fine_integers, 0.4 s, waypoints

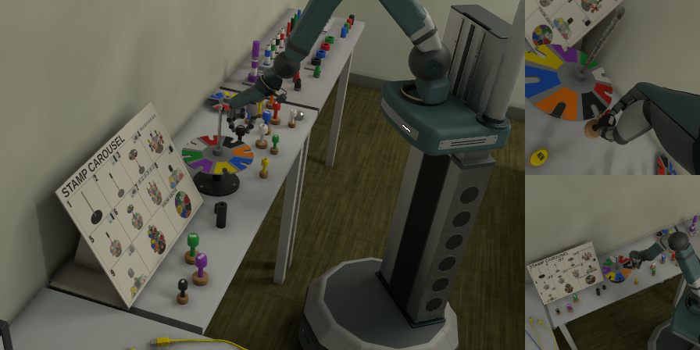R 538 -154 126, 0 0 -100, 94 -34 0, 13, tips 15 27 124, 15 65 125, 6 45 62. Base. Camera 1073 1408 1071, -31 -77 -55, -95 31 9
53816,-15415,12633,25647,18100,32,1296,1528,2687,12439,1498,6478,12528,634,4489,6234,0,0,0

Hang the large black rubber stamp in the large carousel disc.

56868,-13049,12345,25092,18914,34,0,1625,3763,12206,1657,5398,12247,634,4492,6226,-8,0,1
